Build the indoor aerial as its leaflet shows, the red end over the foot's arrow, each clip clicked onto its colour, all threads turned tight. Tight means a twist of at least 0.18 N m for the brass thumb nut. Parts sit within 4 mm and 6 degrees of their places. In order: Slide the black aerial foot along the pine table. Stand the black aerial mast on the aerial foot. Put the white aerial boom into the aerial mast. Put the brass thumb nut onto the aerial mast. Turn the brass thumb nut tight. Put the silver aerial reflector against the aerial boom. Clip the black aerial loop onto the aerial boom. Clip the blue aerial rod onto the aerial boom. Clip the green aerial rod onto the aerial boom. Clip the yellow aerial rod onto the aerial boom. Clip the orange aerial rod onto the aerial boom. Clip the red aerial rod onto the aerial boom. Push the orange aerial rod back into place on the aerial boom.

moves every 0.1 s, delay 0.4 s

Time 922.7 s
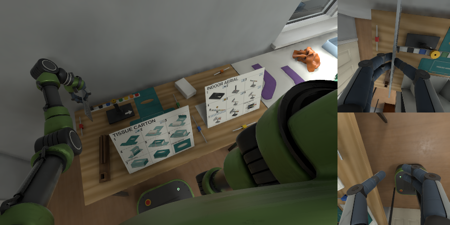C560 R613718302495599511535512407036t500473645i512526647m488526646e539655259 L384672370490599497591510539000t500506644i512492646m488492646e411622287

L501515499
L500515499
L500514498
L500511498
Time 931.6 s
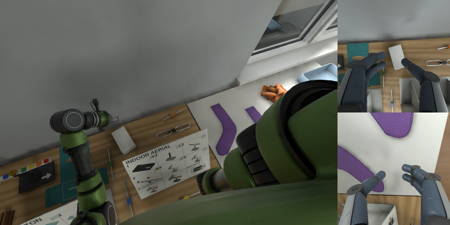C560 R613718303495599511535512407036t500473645i512526647m488526646e538655259 L426660329482590539597509523034t500526646i512475647m488476646e439655233

L553532507499524503500
L551531506498525503500
L548529506498525503500
L546527506498525503500
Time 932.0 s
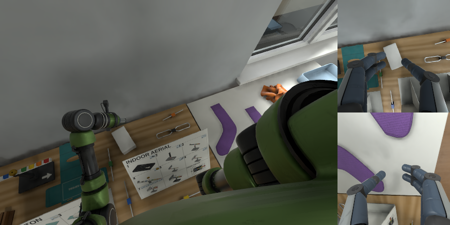C560 R613718303495599511535512407036t500473645i512526647m488526646e538655259 L436666331485590540599511511034t500526646i512475647m488476646e440655232

L545526506498525503500
L544526506498525503500
L543525506498525503500
L542525506498525503500
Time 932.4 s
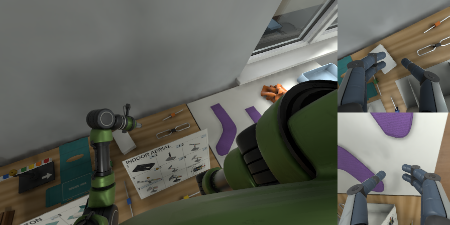C560 R613718303495599511535512407036t500473645i512526647m488526646e538655259 L451675333492591541598515487034t500526646i512475647m488476646e441655233

L542525506499525503500
L543526506498525503500
L544526506498525503500
L545526507498525503500
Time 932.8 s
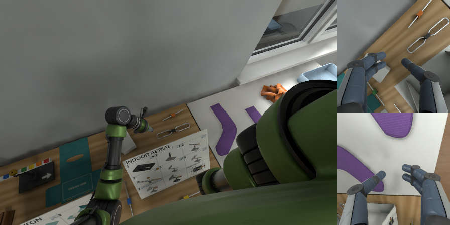C560 R613718303495599511535512407036t500473645i512526647m488526646e538655259 L468685336501592540588518456034t500526646i512475647m488476646e443654237

L546528507498525503500
L547531507498524503500
L547537509498524503500
L545542511499523503500
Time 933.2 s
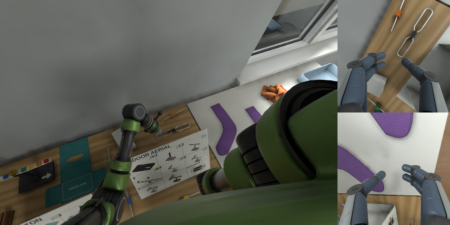C560 R613718303495599511535512407036t500473645i512526647m488526646e538655259 L482694338508593537571520433034t500526646i512475647m488476646e446652245

L535543511499519502500
L524539510499514501500
L513528506
L505516503
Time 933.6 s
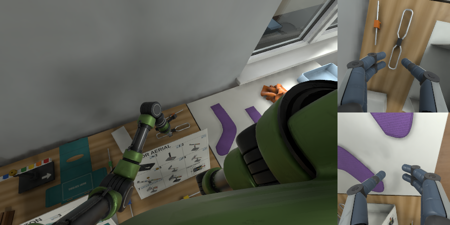C560 R613718303495599511535512407036t500473645i512526647m488526646e538655259 L498705341514594531549521415034t500526646i512475647m488476646e452649255

hold
L500501500
hold
hold
